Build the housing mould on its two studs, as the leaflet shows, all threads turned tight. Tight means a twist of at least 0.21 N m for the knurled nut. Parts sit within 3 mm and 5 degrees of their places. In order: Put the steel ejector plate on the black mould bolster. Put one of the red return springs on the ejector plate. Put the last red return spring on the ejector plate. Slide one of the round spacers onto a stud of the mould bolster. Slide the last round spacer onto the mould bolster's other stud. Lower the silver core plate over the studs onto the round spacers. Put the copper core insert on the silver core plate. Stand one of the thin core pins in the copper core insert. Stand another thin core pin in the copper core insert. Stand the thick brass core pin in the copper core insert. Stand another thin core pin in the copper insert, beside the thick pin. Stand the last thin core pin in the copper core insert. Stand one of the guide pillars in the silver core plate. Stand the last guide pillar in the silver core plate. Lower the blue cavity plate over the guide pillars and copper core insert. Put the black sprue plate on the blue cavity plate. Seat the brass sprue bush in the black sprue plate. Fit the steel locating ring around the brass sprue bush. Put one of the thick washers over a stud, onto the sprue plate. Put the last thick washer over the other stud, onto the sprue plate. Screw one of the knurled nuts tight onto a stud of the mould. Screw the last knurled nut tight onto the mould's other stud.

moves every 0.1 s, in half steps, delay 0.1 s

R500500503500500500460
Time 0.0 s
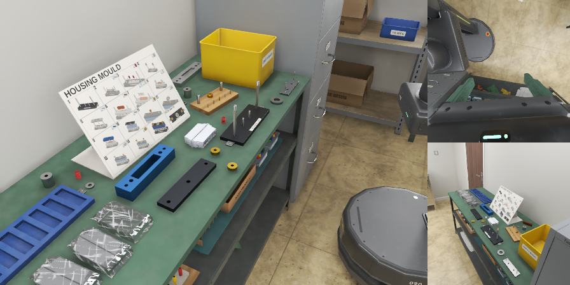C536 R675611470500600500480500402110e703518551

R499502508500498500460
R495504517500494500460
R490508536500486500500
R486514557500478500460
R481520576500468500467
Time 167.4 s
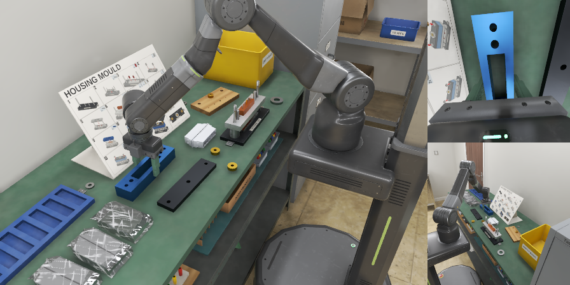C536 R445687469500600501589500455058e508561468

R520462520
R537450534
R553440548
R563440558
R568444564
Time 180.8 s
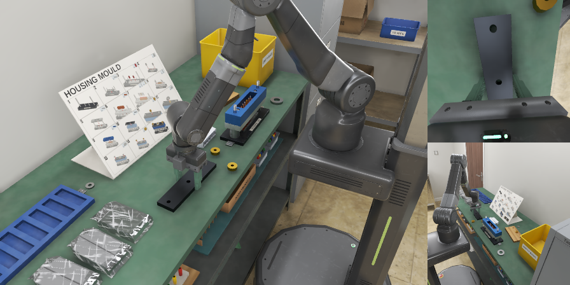C536 R477690458500600500585500448058e521550458

R504462512
R509442528
R514426550
R516422569
R520426578
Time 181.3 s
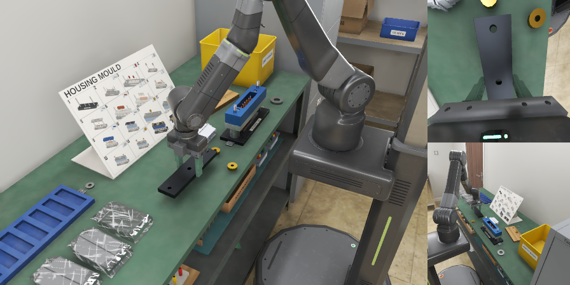C536 R479677466500600500585500448058e531539468

R523430584
R526436589501498502500
R529442592
R533450594502498499500
R535456597502498499500
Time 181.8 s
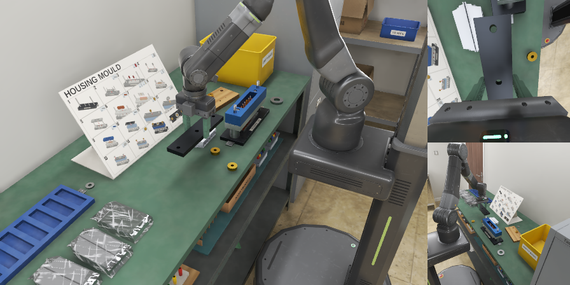C536 R485660490499600500586500449058e544529483

R539462599500498500500
R545468597500498500500
R548476597
R552482596502498499500
R554486595502496499500
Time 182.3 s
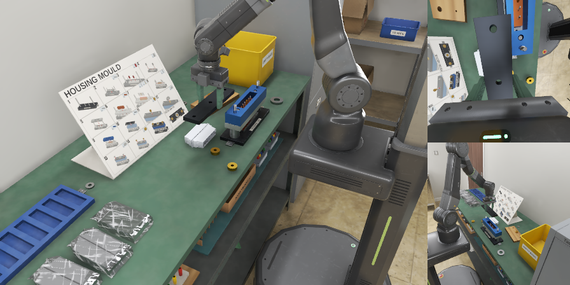C536 R497652516500600500587500450058e555525494

R558488594
R561492592501498502500
R565496589
R563498583
R557498572502498499500
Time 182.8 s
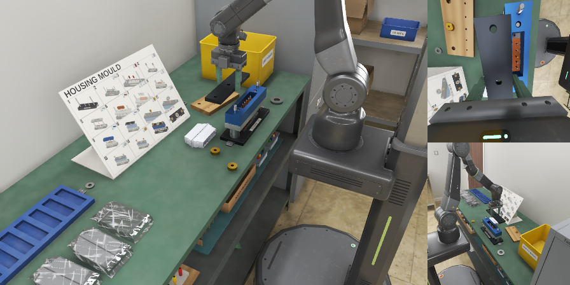C536 R513651542499600500588501452058e561523503

R544498557
R530500535
R516500518
hold
R501496502
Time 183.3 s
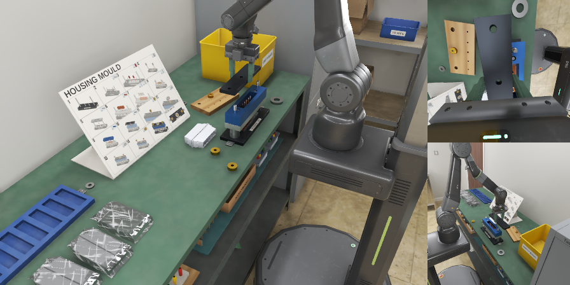C536 R521651553500600500588500453058e563524507

hold
R502496499
hold
hold
R500496497
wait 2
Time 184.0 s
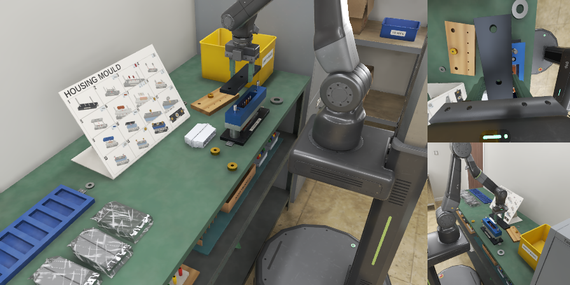C536 R521651553500600500588500453058e563524507

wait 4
R504498489
R507500479
R512502463
R516504449
R518504445
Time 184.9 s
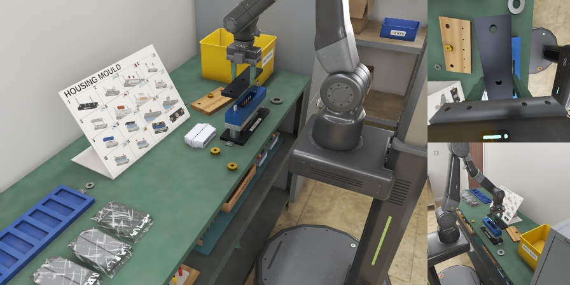C536 R523653545500600501588500453058e565522503

R516504452
R511504469
R505504483
hold
hold
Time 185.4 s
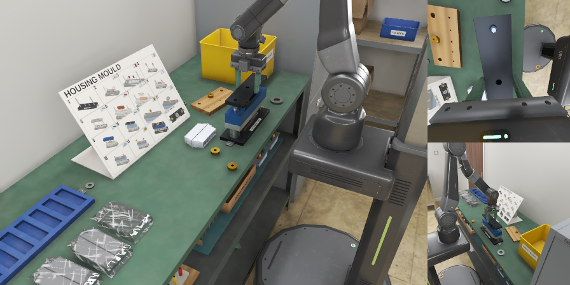C536 R526654538500600501588500453058e566522500

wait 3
R502498499
R501502502
R501506502
R500508500
R502506499
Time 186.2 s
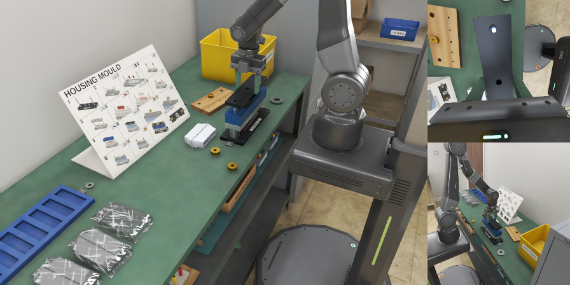C536 R526656538500600500588500453058e565522501

R502506499
R502506499
R502506499
R502506499
R502506499
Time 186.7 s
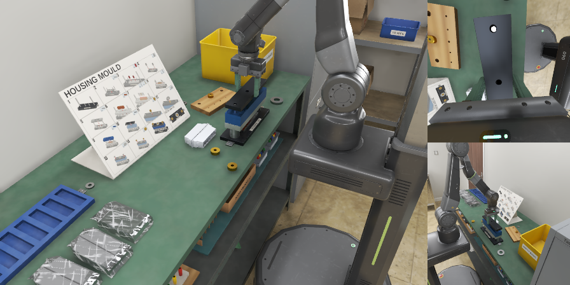C536 R526659538500600500588500453058e562523502

R502506499
R502506499
R502506499500502500500
R500506500
R500506500500500500500
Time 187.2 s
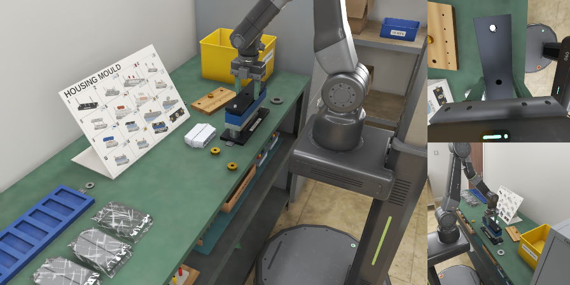C536 R526661538500600500588500453058e559524504

R502506499
R502504499
hold
hold
hold
